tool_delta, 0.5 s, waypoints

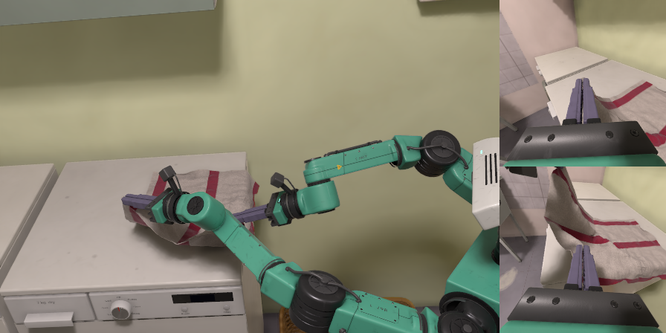R -102 846 1035, -90 38 22, 24 0 97, 2. L -340 746 1004, -83 21 52, 53 0 85, 2. Camera 1799, -5 56 83, 100 8 0

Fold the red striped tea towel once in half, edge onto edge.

R566586498490512504501 L495483505509500498498
